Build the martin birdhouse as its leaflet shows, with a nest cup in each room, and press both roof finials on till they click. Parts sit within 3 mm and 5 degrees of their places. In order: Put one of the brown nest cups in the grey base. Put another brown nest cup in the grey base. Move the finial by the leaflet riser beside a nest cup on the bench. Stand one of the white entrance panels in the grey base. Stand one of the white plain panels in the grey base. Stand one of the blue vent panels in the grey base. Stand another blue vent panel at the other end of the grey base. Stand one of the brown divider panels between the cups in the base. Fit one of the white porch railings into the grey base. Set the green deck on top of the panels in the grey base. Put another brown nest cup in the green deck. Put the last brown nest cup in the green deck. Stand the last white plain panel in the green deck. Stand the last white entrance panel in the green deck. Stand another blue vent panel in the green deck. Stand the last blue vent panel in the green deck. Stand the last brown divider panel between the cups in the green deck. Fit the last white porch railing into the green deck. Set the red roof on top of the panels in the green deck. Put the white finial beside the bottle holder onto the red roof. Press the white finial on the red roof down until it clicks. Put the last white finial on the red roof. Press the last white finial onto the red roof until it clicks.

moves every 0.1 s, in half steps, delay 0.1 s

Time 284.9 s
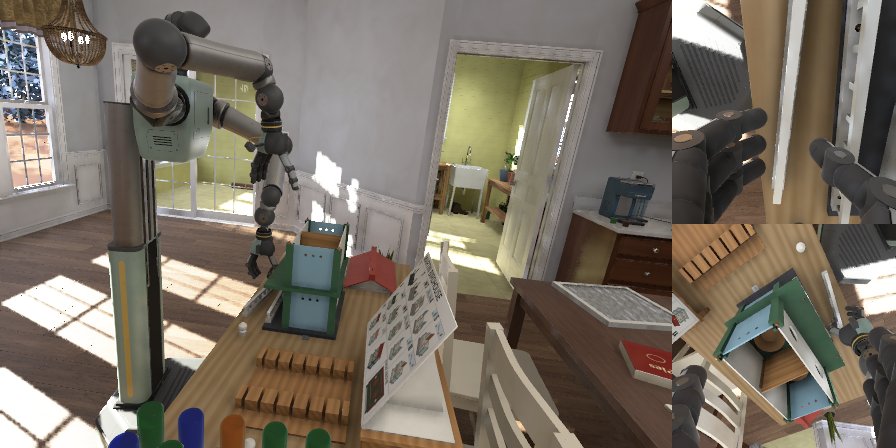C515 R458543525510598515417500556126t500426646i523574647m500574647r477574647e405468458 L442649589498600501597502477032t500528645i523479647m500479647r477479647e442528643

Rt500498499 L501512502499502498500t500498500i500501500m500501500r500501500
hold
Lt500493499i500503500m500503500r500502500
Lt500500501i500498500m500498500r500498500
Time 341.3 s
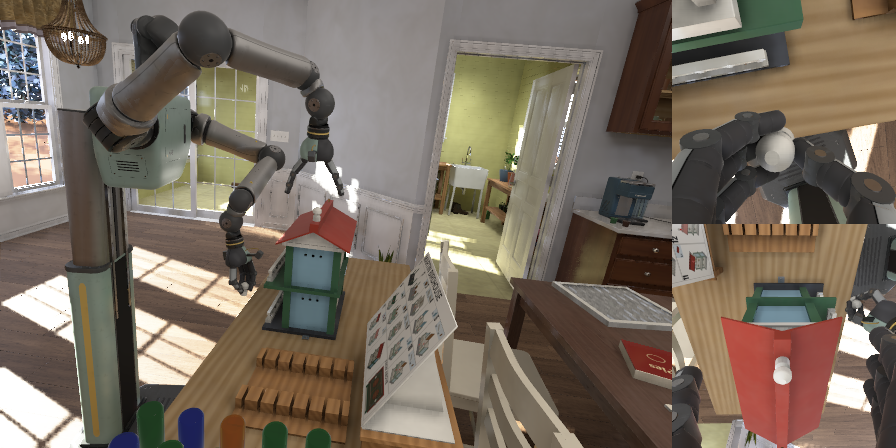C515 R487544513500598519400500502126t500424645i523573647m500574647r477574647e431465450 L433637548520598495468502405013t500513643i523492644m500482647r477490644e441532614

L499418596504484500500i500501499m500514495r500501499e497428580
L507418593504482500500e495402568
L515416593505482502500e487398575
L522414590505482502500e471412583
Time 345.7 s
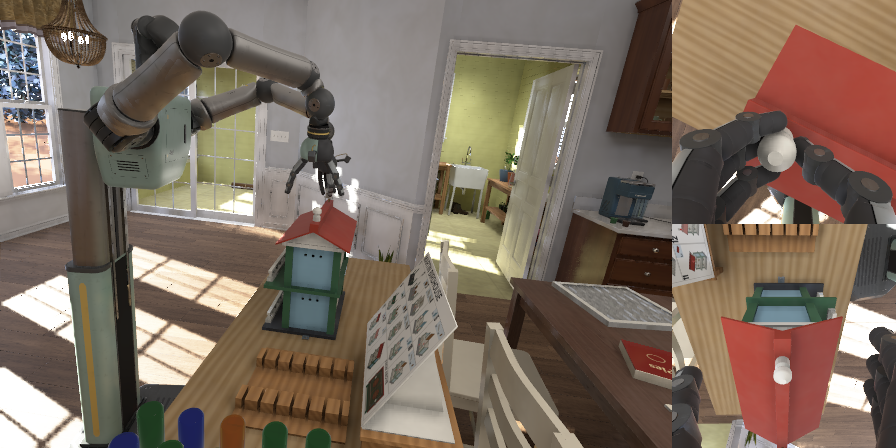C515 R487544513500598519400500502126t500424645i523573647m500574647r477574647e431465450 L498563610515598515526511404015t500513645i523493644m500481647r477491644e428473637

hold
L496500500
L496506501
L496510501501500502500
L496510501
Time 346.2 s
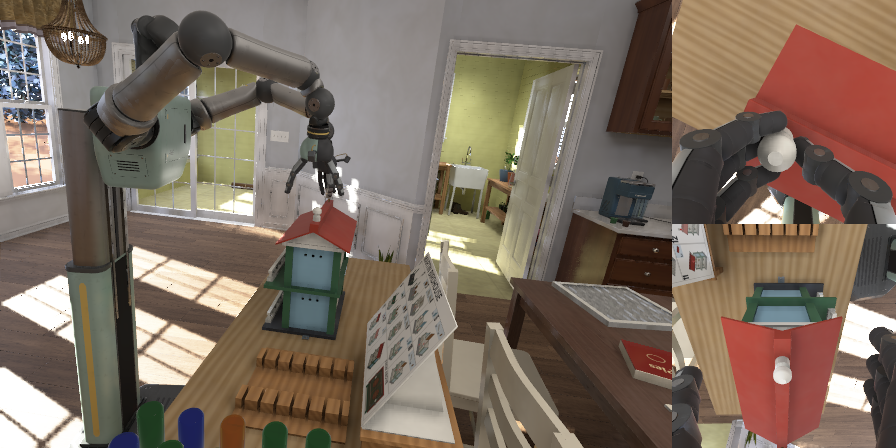C515 R487544513500598519400500502126t500424645i523573647m500574647r477574647e431465450 L498564610515598515526511404015t500513645i523493644m500481647r477491644e428474637

L498498501500500500500
hold
L498498501
hold
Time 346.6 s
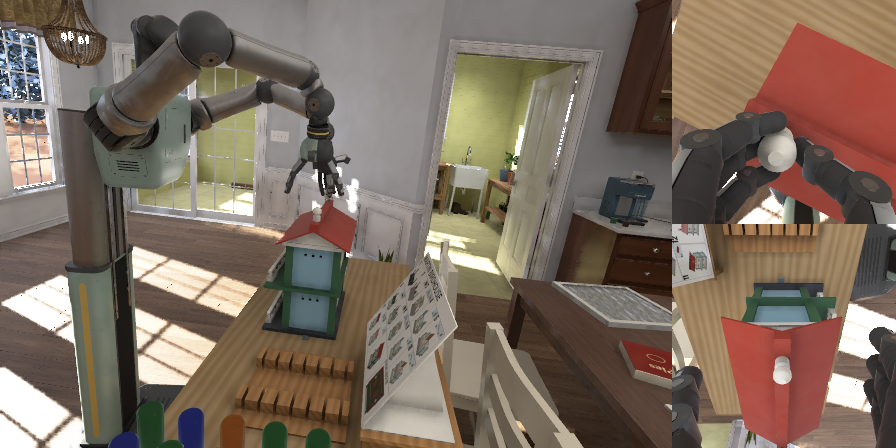C515 R487544513500598519400500502126t500424645i523573647m500574647r477574647e431465450 L498565610514598516526511404015t500513645i523493644m500481647r477491644e428474637

hold
hold
L496494500
L497490499
L497490499
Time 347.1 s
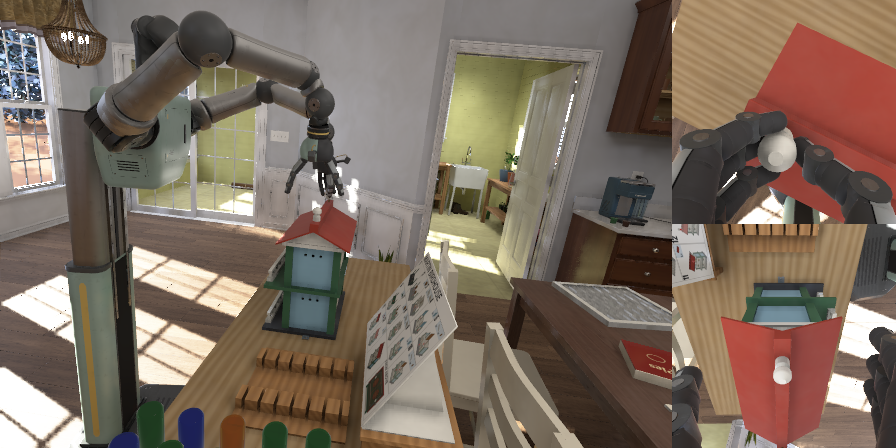C515 R487544513500598519400500502126t500424645i523573647m500574647r477574647e431465450 L498564610514598516526511404015t500513645i523493644m500481647r477491644e428474637

hold
hold
hold
L496502501
L496506501497500499500
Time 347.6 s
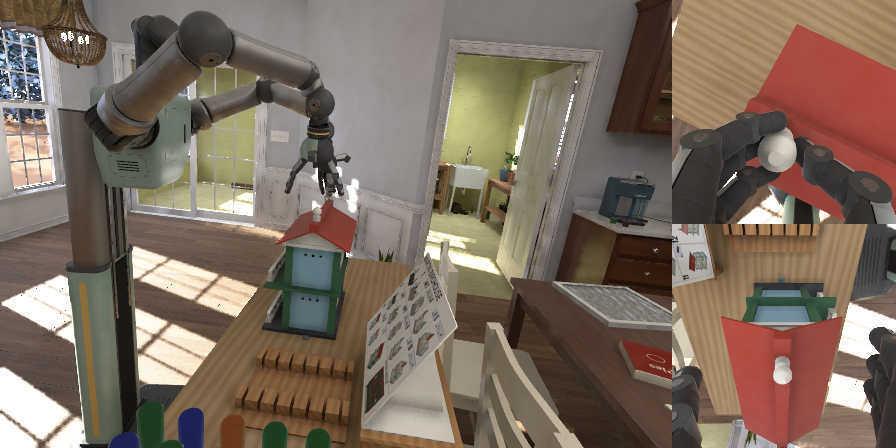C515 R487544513500598519400500502126t500424645i523573647m500574647r477574647e431465450 L498563610514598516526511404015t500513645i523493644m500481647r477491644e428474637

L496508500496500500500
L496510500
L496510500
L498498501
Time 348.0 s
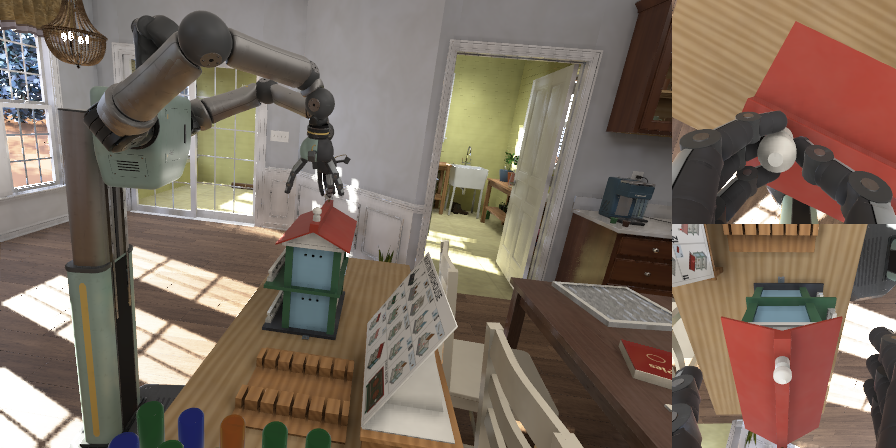C515 R487544513500598519400500502126t500424645i523573647m500574647r477574647e431465450 L497565610515598514526509404015t500513645i523493644m500481647r477491644e427474638

hold
hold
hold
L496498500
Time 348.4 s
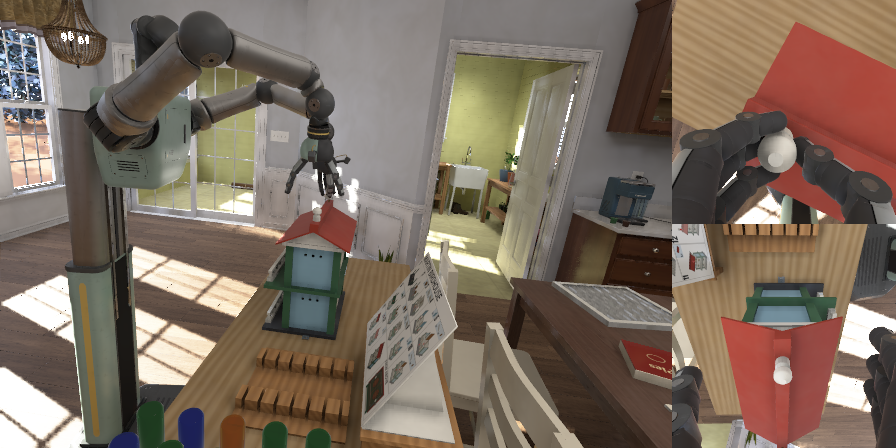C515 R488544513500598519400500502126t500424645i523573647m500574647r477574647e431465450 L498565610514598514526510404015t500513645i523493644m500481647r477491644e427474638

hold
L496496500
L497492499
L498488501
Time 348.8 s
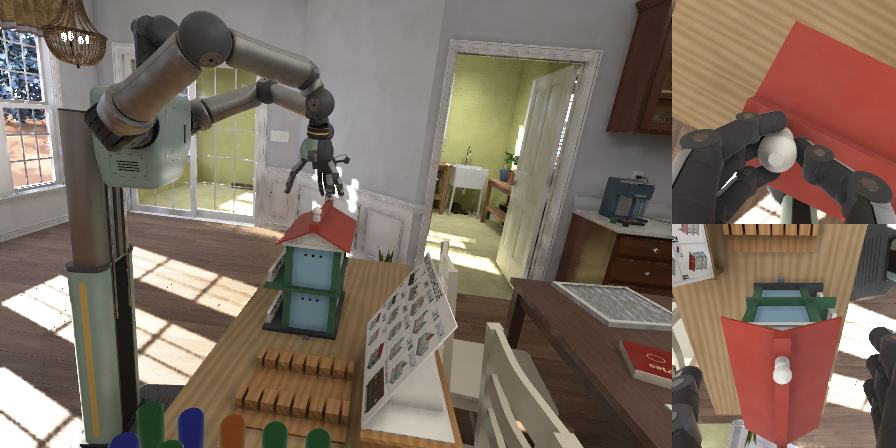C515 R487544513500598519400500502126t500424645i523573647m500574647r477574647e431465450 L497564610515598514526509404015t500513645i523493644m500481647r477491644e427474638

hold
hold
hold
L497500499
L500504500500498500500
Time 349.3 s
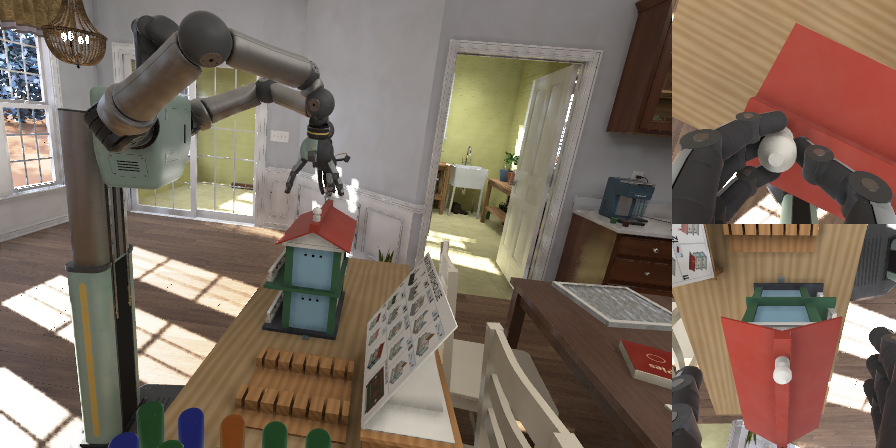C515 R487544513500598519400500502126t500424645i523573647m500574647r477574647e431465450 L497563610515598514526509404015t500513645i523493644m500481647r477491644e427474638

L503508501
L502508499
L499508498
L497510499
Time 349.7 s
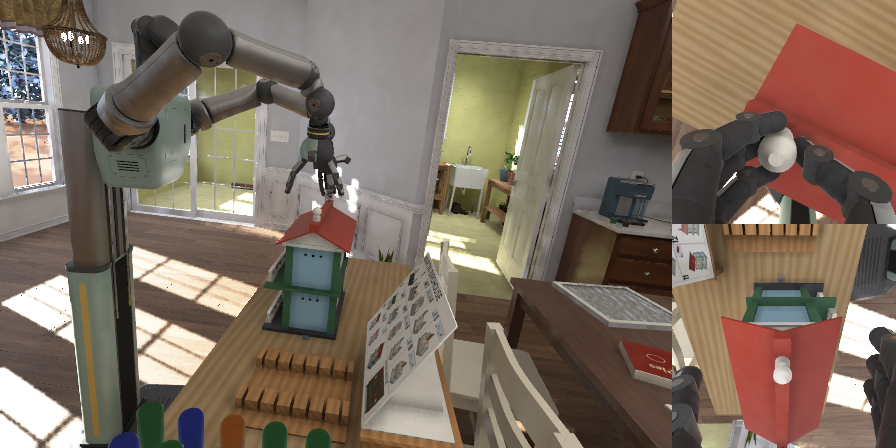C515 R487544513500598519400500502126t500424645i523573647m500574647r477574647e431465450 L498565610514598514527509404015t500513645i523493644m500481647r477491644e428475638

L496510501
L496510501
hold
L496502500
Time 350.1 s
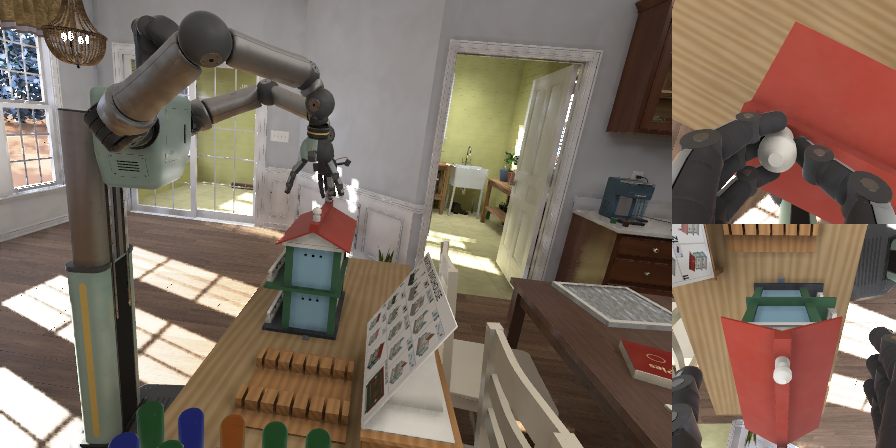C515 R487544513500598519400500502126t500424645i523573647m500574647r477574647e431465450 L498568610514598514527509404015t500513645i523493644m500481647r477491644e428476638

hold
hold
L498498501
hold
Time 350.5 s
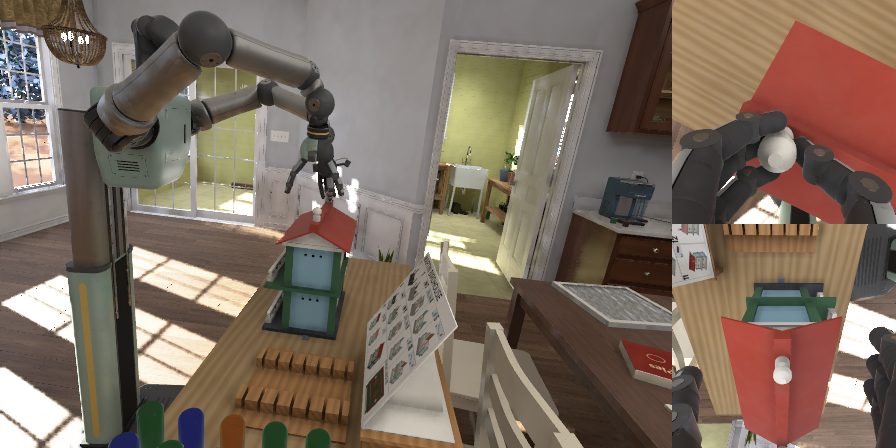C515 R487544513500598519400500502126t500424645i523573647m500574647r477574647e431465450 L498568610515598514527509404015t500513645i523493644m500481647r477491644e428476638

hold
hold
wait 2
Lt500496498m500508497
L496498500t500499500m500501500
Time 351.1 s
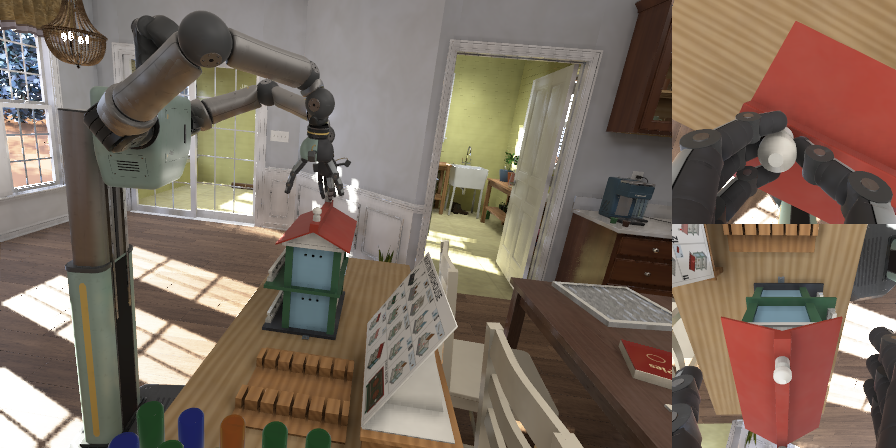C515 R487544513500598519400500502126t500424645i523573647m500574647r477574647e431465450 L498568610514598514527509404015t500513645i523493644m500481647r477491644e428476638

Lt500501500i500499500m500499500r500499500
hold
Lt500501500i500498500m500500499r500498500
Lt500501500i500498500m500499500r500498500
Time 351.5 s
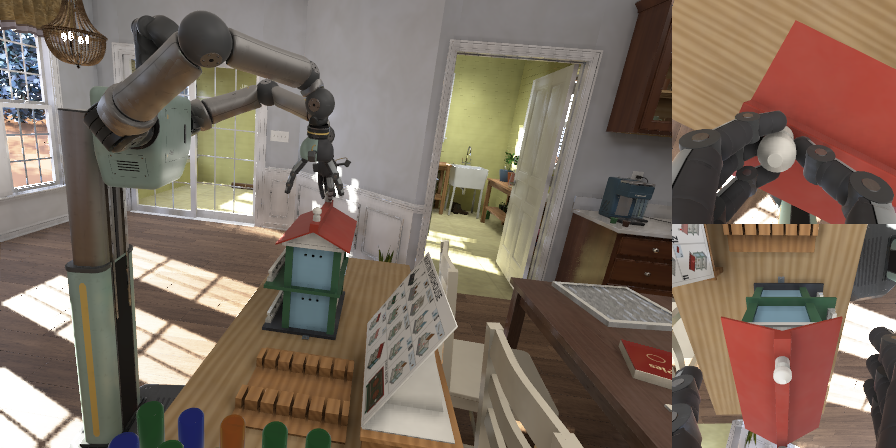C515 R487544513500598519400500502126t500424645i523573647m500574647r477574647e431465450 L498568610514598514527509404019t500515645i523492644m500478647r477491644e428476638

Lt500506500i500494501m500496500r500494501
Lt500512500i500489502m500491500r500489502
Lt500514499i500485502m500489499r500486501
Lt500510499i500487502m500493499r500488501
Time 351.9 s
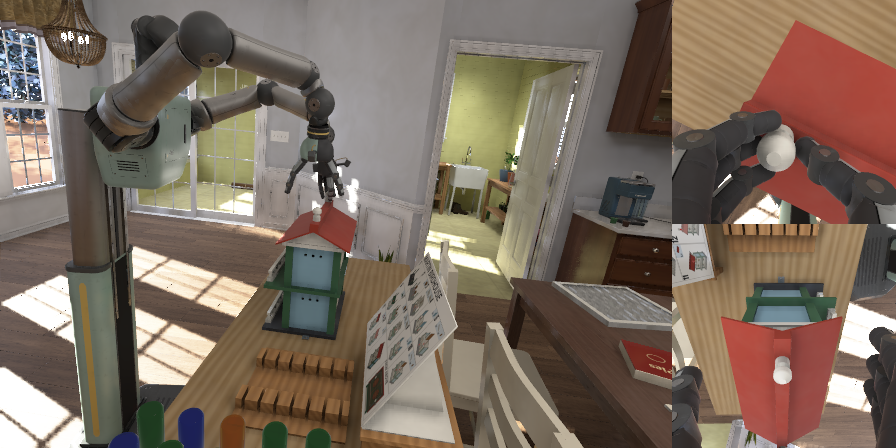C515 R487544513500598519400500502126t500424645i523573647m500574647r477574647e431465450 L498568610514598514527509404031t500522645i523485645m500473647r477483646e428476638

Lt500505500m500498500
Li500495501m500502500
Lm500503500
Lm500503500
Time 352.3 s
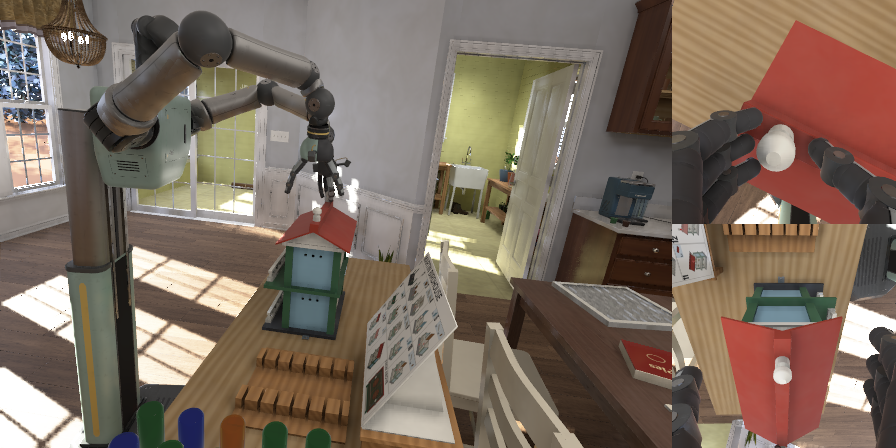C515 R487544513500598519400500502126t500424645i523573647m500574647r477574647e431465450 L498568610514598514527509404041t500529645i523474647m500470646r477474646e428476638

L498496501m500503500
hold
L497496499
L497496499
L497490499
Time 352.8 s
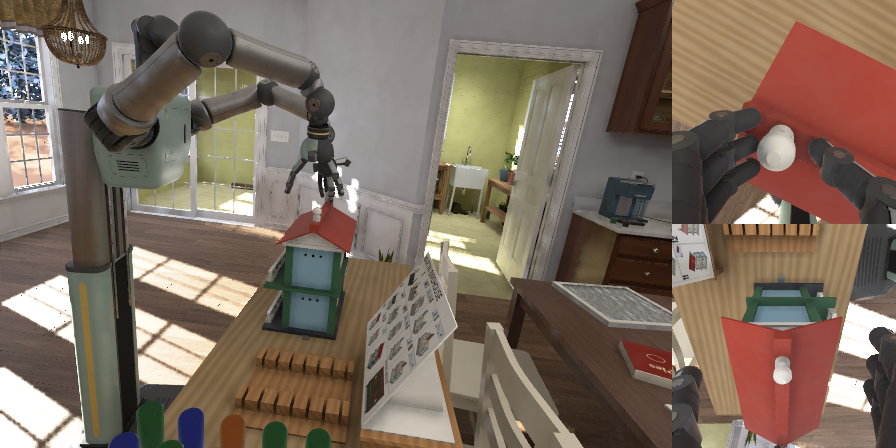C515 R487544513500598519400500502126t500424645i523573647m500574647r477574647e431465450 L498567610514598514527509404039t500529645i523473647m500473646r477474646e428476638

L496484501
L496474501
L496466501
L496468501495502498500
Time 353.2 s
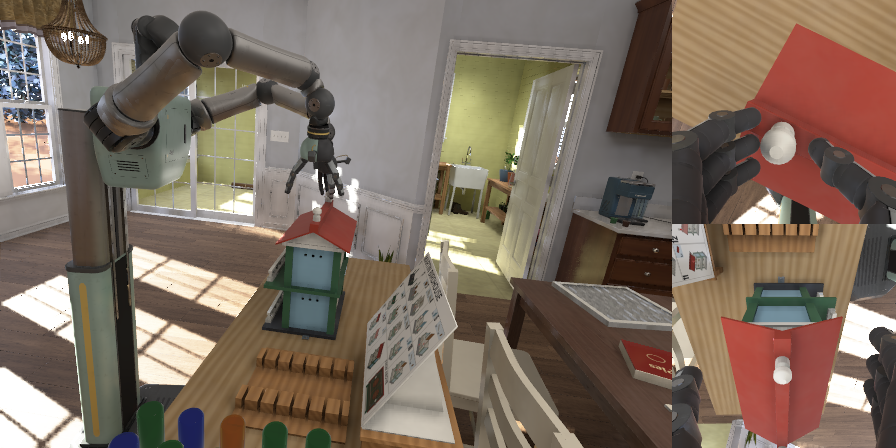C515 R487544513500598519400500502126t500424645i523573647m500574647r477574647e431465450 L498563610515598514527509404039t500529645i523473647m500473646r477474646e427473638

L493476505486504492500
L490486508486504492500
L493492505
hold
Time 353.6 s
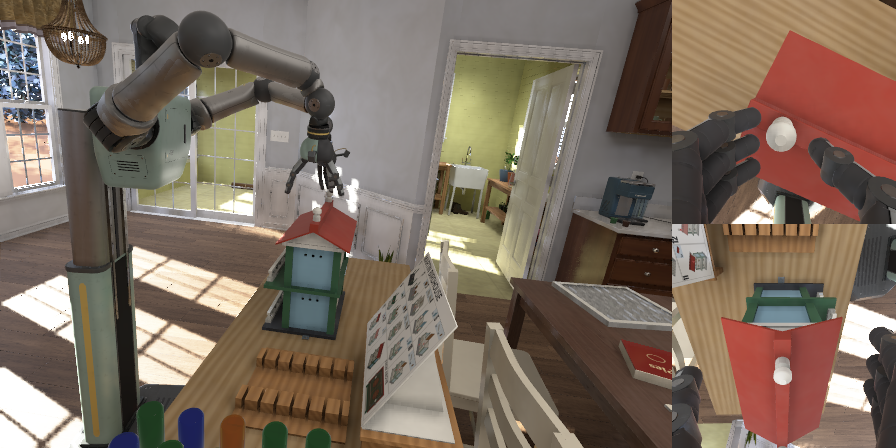C515 R487544513500598519400500502126t500424645i523573647m500574647r477574647e431465449 L497559611519598506525501403039t500529645i523473647m500473646r477474646e423473645

L499498496499500498500
hold
hold
L496498501t500496500i500503500m500503500r500502501
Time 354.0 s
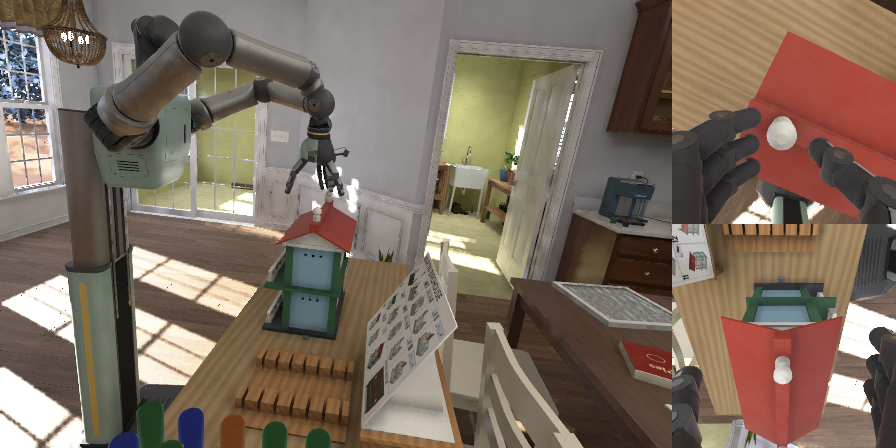C515 R488544513500598519400500502126t500424645i523573647m500574647r477574647e431465450 L498559611520598506525501403039t500529645i523473647m500473646r477474646e423473645

L498498505t500495500i500505500m500505500r500504501
Lt500495500
Lt500495500i500505500m500505500r500506500
Lt500495500i500505500m500505500r500506500
